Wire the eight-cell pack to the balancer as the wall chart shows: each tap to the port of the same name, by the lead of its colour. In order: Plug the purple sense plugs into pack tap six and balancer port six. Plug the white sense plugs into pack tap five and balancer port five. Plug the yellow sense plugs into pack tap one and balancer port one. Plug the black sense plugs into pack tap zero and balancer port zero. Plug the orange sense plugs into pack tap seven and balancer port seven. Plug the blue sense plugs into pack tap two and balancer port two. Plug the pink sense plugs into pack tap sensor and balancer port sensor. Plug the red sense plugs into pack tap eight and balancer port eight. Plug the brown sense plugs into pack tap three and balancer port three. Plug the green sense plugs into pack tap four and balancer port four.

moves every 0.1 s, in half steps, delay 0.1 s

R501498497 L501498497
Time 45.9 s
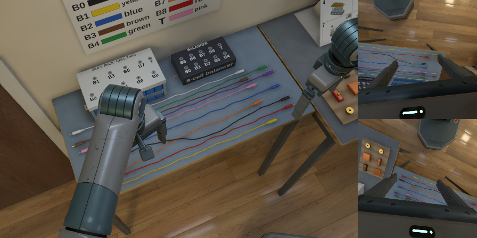C563 R589710364500600500421500438128e669655390 L471704323500600500421500438128e462649239

B502503497
B508511491
B516523482
B524533474
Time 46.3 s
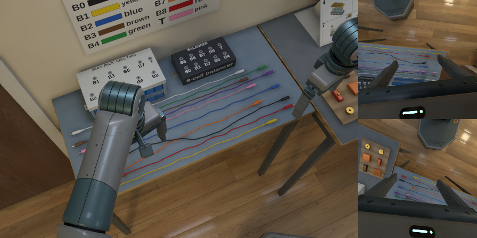C563 R588710364499600500420499441128e667655388 L469703327499600500420500440128e456649243

B530541468
B534546463
B536549460
B536548460
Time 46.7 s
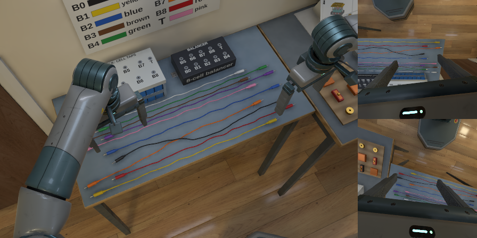C563 R576710366500600500414500450128e659655381 L453704343500600500414500449128e434649261

B534545462
B530540467
B525534473
B518525480
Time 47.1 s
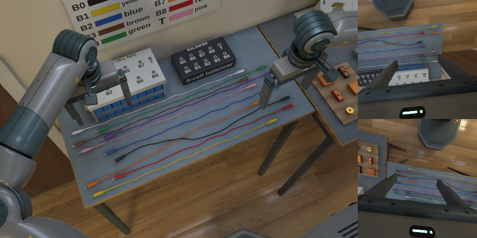C563 R567710370500600500409500459128e652655376 L443704359500600500409500459128e415648279

B510514488
hold
hold
hold
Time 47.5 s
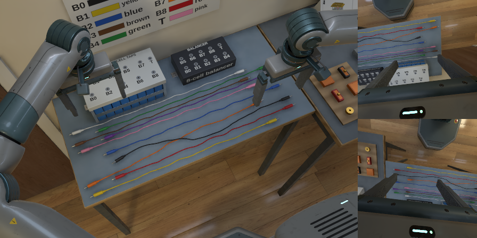C563 R567710370500600500408500461128e651655375 L442704362500600500408500461128e411648283

L500500500
hold
hold
hold
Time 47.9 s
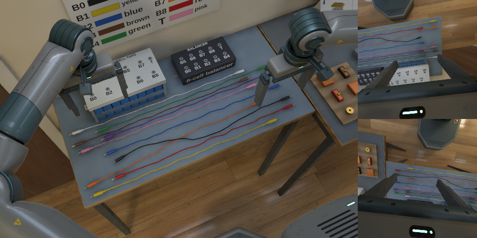C563 R566710371500600500408500461128e650655375 L441704362500600500408500461128e411649283

hold
hold
hold
hold
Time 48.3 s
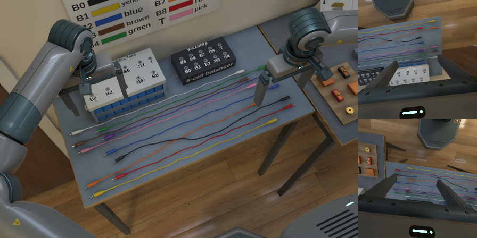C563 R566710371500600500408500461128e650655375 L442704362500600500408500461128e411649283

hold
R501504497e497508502 L501504497e503508505
R501518497e497520502 L501516497e503522505
R501534497e497538502 L501534497e503538505
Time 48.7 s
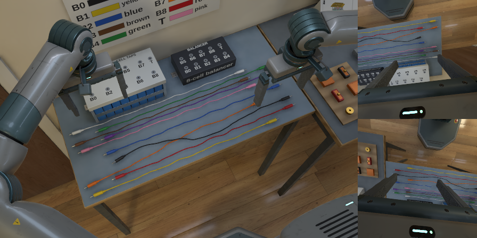C563 R566711371500600500408500461128e650656375 L442705362500600500408500461128e411650283

R501550497e497552502 L501550497e500552504
R501562497e498562504 L501562497e500560504
R501562497e498562504 L501562497e500562504
R502558499e499560503 L501558497e500560504
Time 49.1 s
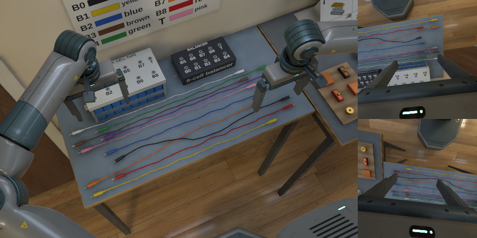C563 R566721370500600500408500461128e650665375 L442715362500600500408500461128e411659283

R502550499e498554501 L501550497e503554505
R501552497e497556502 L502550499e503556505
R501552497e497556502 L502552499e503556505
R499554498e497556502 L502552499e503556505
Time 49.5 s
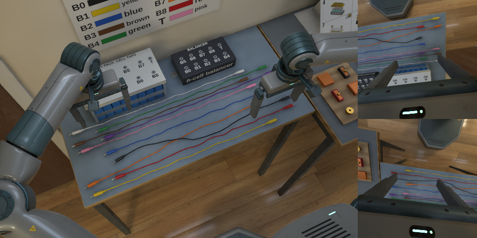C563 R567730370500600500408500461128e650675375 L442725362500600500408500461128e411668283

R499552498e497556502 L501552497e502556503
R501552497e497556502 L501552497e502556503
R501544497e498552501 L501546497e503554505
R501534497e497544499 L501534497e505544504
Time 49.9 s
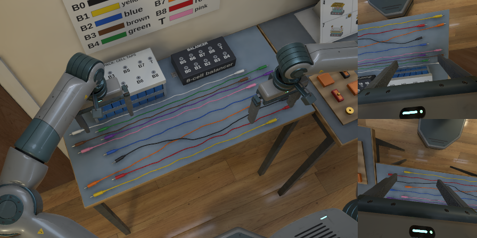C563 R566740370500600500408500461128e650684375 L442734362500600500408500461128e411677283

Le504526502
hold
hold
hold
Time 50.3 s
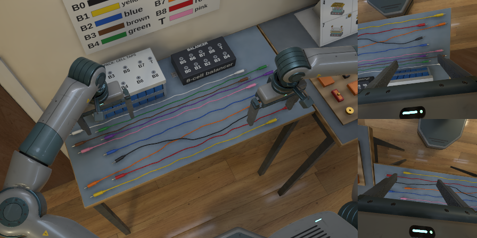C563 R566742370500600500408500461128e650687375 L442736362500600500408500461128e411680283

hold
hold
hold
R498500501496508498460 L499502498498494501460
R494502506493518495460 L497506499498484504460
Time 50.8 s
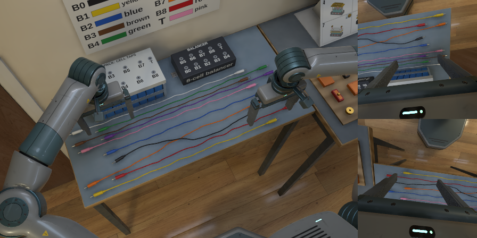C563 R566742370500600500408500461128e650687375 L442736362500600500408500460128e411680283

R488504516488534491460 L495514499497470506460
R483506526483550487460 L490520499495456512460
R478510538484568484460 L486526499496444516460
R476514551487580482465e450498517 L484530500495434519460
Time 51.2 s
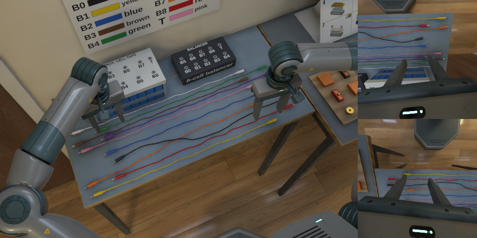C563 R565743373504600493403502477053e646687377 L441738362497600498415496447053e412680285

R481522567496588481500e452494514 L479534500499428522465
R487526581505590481500 L477536500501426525500
R498528596518590478500 L470538501504424530500
R511532611525586476500 L466540501506422531500
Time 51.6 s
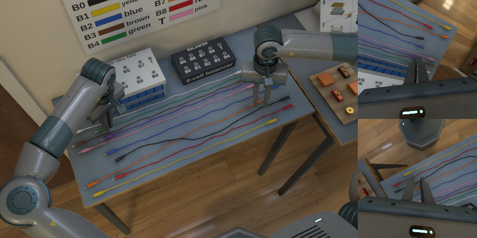C563 R561747386510598485407515532018e636686380 L437745362485598491449485415006e416680290

R528534625536580475500 L462542501511422535500e522500531
R546538635544574472500 L459544501514422536500e522502531
R564540639551564468500 L456546500515426538500e522504531
R576544636552554466500 L455546498518432538500
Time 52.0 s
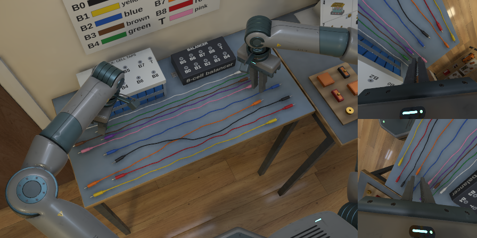C563 R565753407521598497435516574018e631686381 L430753363470594486496484401006e419679294

R578542619548540468500 L458544499517442537500
R573536599542528469500e474510508 L464538498515452530500
R559524570532516475500e480506505 L475526496513466523500
R540514546522508483500 L484516496509478516500
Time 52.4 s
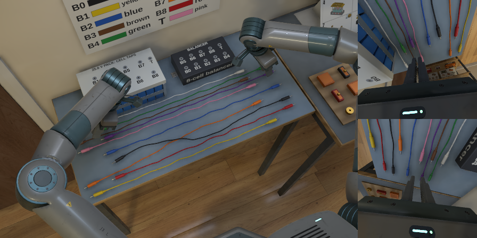C563 R578761427540590514458504590018e627687382 L423760363457588481532496405006e421682298

R523506524 L491508496
hold
hold
R502498499502500499500
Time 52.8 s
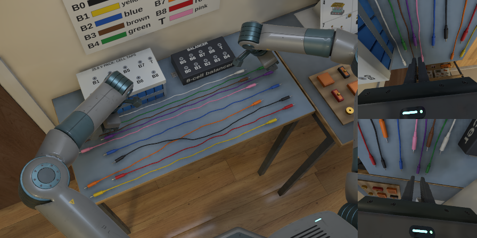C563 R581762432545587520460500592018e627687382 L421762363454587481538500408006e421682299

hold
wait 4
R500498496 L502496496
hold
hold
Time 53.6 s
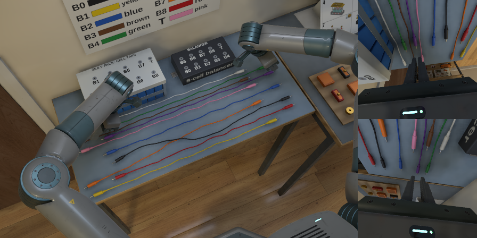C563 R581762432546587520460500592018e627687382 L421762363454587481538500408006e421682299

hold
hold
R497516495 L499518498500496500500
R493534492 L498538497
R493546492 L501552497500496500500
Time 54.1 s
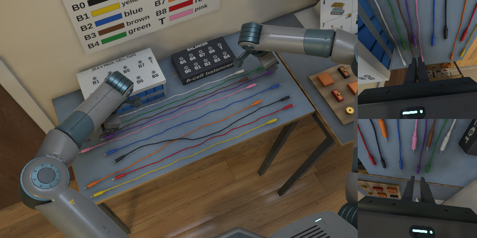C563 R581763432546587520460500592018e626688382 L421763362454587480539500408006e421684299

R495544496 L499550498
R498534497 L502536499
R501526497 L501522497
R501514497
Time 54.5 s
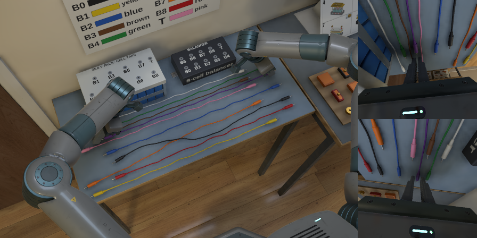C563 R580771431546586520460500592018e625692383 L421771362454587480540500409006e421688301

L501502497500500500512
hold
hold
hold
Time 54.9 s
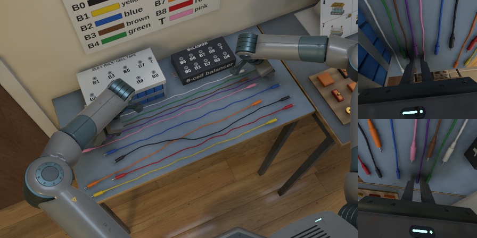C563 R580772431546587520460500592018e625692384 L421772362454587480540500409018e421688301

L502500499
L512500500
L524500505
L537500511
L547500517
